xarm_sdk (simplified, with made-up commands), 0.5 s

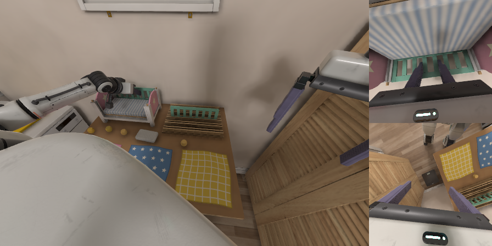R 431 -61 253, 0 0 -100, 0 100 0, 128. L 446 662 91, 65 40 -64, -52 85 0, 46. Base. Head 38 45. Camera 134 50 476, 55 43 -71, 62 -79 0
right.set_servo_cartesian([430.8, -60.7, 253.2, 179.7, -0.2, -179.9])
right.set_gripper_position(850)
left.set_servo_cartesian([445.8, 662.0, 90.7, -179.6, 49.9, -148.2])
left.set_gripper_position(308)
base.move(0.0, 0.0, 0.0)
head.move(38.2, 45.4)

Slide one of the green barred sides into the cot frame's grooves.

right.set_servo_cartesian([430.8, -60.7, 253.1, 179.7, -0.2, -179.9])
left.set_servo_cartesian([445.7, 662.2, 82.8, -179.5, 49.9, -148.2])
left.set_gripper_position(242)
